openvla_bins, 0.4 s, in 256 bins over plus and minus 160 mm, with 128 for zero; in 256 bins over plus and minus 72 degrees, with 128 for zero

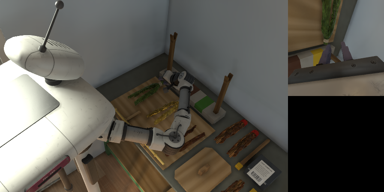R 107 -87 1562, -45 -2 89, -72 -58 -38, 30. Base. Camera 1289, 2 -64 -77

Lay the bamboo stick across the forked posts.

95 181 93 102 126 180 70 128 128 128
